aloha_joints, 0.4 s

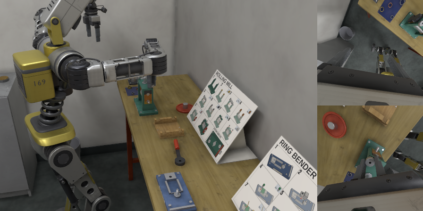R joints 92 15 -93 80 -88 87 134, 482 -25 161, 0 1 -100, -93 -37 -1, 26. L joints 127 74 -96 112 -69 113 -138, 339 342 343, 0 0 -100, 0 -100 0, 110. Torso joints 441. Base. Camera -307 -1277 815, 49 74 -46, 83 -55 1
[2.212, 1.298, -1.677, 1.961, -1.198, 1.971, -2.411, 1.00, 1.599, 0.260, -1.628, 1.402, -1.537, 1.517, 2.337, 0.23, 0.441, 0.000, 0.000, 0.000]

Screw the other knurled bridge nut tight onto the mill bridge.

[2.211, 1.299, -1.677, 1.961, -1.199, 1.971, -2.411, 1.00, 1.599, 0.258, -1.629, 1.398, -1.533, 1.518, 2.823, 0.37, 0.441, 0.000, 0.000, 0.000]
